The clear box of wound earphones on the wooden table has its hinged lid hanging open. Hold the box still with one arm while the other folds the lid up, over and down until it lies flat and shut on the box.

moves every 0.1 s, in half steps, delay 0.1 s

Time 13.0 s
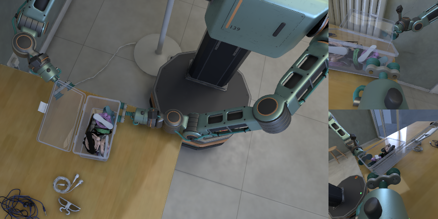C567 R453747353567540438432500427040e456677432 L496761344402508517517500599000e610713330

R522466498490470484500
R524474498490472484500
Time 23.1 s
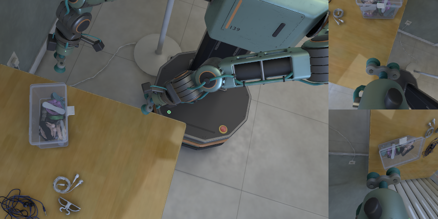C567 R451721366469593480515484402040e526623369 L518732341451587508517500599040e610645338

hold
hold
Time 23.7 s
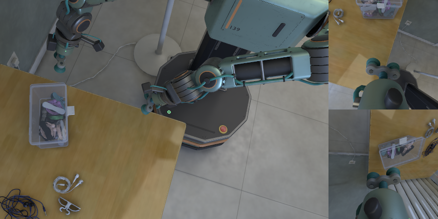C567 R451721366469593480516485402040e526623369 L518732341451587508517500599040e610645338

hold
hold
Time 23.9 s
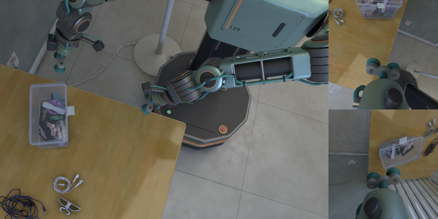C567 R451721366469593480516485402040e526623369 L518732341451587508517500599040e610645338

done
